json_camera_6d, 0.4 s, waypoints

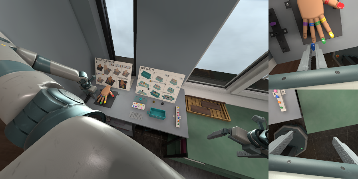R 489 303 488, 1 61 79, 82 45 -36, 128. L -363 78 824, 0 61 79, 93 28 -22, 12. Base. Head 35 52. Camera 816, 0 -61 -79
{"right": {"position": [0.489, 0.303, 0.488], "rotation": [0.576, -0.651, 0.494, 0.817, 0.453, -0.356], "gripper": 0.128}, "left": {"position": [-0.363, 0.078, 0.824], "rotation": [0.359, -0.736, 0.574, 0.933, 0.284, -0.220], "gripper": 0.012}, "base": [0.000, 0.000, 0.000], "head": [0.614, 0.909]}

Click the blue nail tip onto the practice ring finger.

{"right": {"position": [0.488, 0.303, 0.488], "rotation": [0.576, -0.651, 0.494, 0.817, 0.454, -0.355], "gripper": 0.128}, "left": {"position": [-0.359, 0.081, 0.827], "rotation": [0.355, -0.737, 0.575, 0.935, 0.280, -0.219], "gripper": 0.000}, "base": [0.000, 0.000, 0.000], "head": [0.613, 0.908]}
